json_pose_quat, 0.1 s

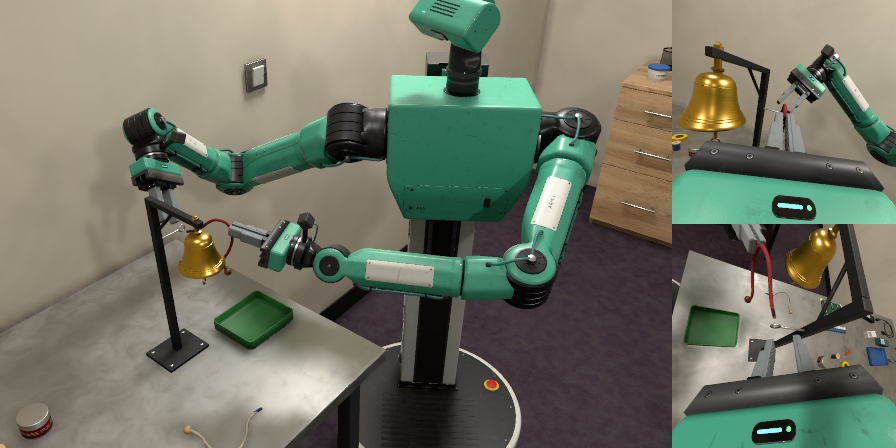R 320 -617 317, 64 35 -68, 76 -36 54, 27. L 364 -461 321, -20 -96 20, -98 20 1, 5. Camera 1403 -164 987, -85 -8 -52, -9 100 0
{"right": {"position": [0.320, -0.617, 0.317], "rotation": [0.064, 0.723, 0.564, 0.394], "gripper": 0.027}, "left": {"position": [0.364, -0.461, 0.321], "rotation": [0.602, 0.401, -0.490, 0.487], "gripper": 0.005}}

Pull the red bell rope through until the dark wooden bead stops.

{"left": {"gripper": 0.000}}
